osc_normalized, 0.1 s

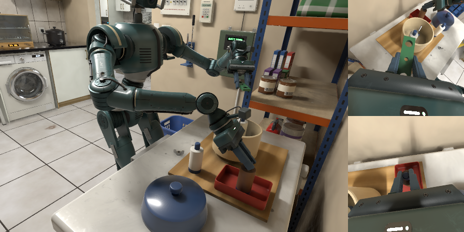R 702 -264 969, 72 7 -69, 10 -99 0, 17. L 536 108 1082, 41 -58 -70, -82 -58 0, 31. Base. Camera 788 -804 1325, -50 76 -41, 82 57 6

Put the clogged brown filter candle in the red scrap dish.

[0.001, -0.002, -0.004, -0.001, -0.004, 0.000, 0.35, 0.000, 0.000, 0.000, 0.000, 0.000, 0.000, 0.99, 0.000, 0.000, 0.000]
